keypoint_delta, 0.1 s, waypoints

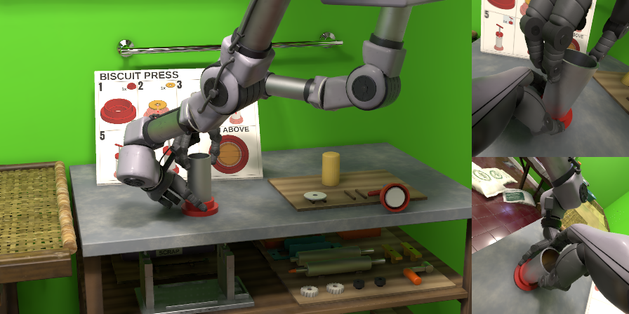R -86 473 1682, 0 100 0, -88 0 -48, 51, tips 14 13 125, 23 79 125, 5 79 126, -11 40 58, -27 38 54. L -92 568 1684, 71 68 20, 30 -3 -95, 61, tips 15 -8 124, 24 -81 125, 5 -87 125, -12 -43 55, -28 -40 51. Base. Camera 1349, 0 27 96, 100 1 0

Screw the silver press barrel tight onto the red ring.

R500499500478500530522500471t500497500i500503500m500503500r500500500l500501500 L501501500495502512504501485t503455489i498523496m499523496r500501501l500500500 B500500500
